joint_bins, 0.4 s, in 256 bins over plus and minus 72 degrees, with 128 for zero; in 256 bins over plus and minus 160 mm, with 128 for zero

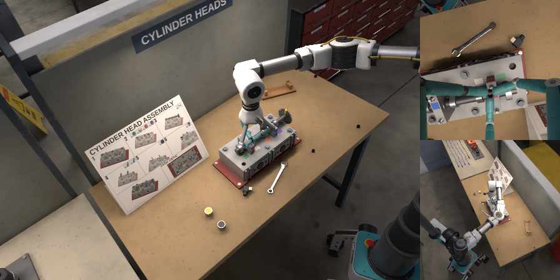R joints 79 13 -77 54 -105 92 -160, 654 -10 974, -1 0 -100, 95 32 -1, 8, tips 0 -10 165, 9 5 167, -9 5 167. Torso joints 440. Base. Camera 398 783 1952, 32 -58 -75, -92 -38 -10

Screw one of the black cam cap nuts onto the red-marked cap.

128 128 128 128 128 128 128 0 128 128 128 128 128 128 128 128 128 128 128 128 128
